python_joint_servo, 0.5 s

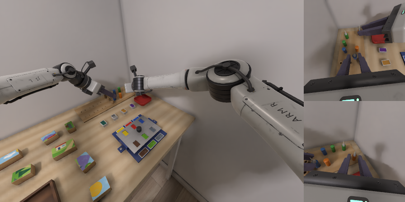R joints 97 5 -120 59 -128 40 81, 775 -40 889, 82 6 -57, 7 -100 -1, 31. L joints 96 23 -108 52 -56 45 -31, 725 100 896, 42 -48 -77, -75 -66 0, 31. Torso joints 287. Base. Head -12 38. Camera 155 -18 1269, 77 -16 -62, -21 -98 0
right.servo_j([1.685, 0.094, -2.088, 1.026, -2.234, 0.706, 1.420])
right.gripper.move(0.031)
left.servo_j([1.675, 0.395, -1.887, 0.903, -0.981, 0.784, -0.533])
left.gripper.move(0.031)
torso.move(0.287)
base.move(0.000, 0.000, 0.000)
head.move(-0.208, 0.663)

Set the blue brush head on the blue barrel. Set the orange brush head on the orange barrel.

right.servo_j([1.630, 0.043, -2.086, 0.887, -2.209, 0.655, 1.356])
right.gripper.move(0.015)
left.servo_j([1.635, 0.342, -1.879, 0.830, -0.983, 0.769, -0.561])
left.gripper.move(0.013)
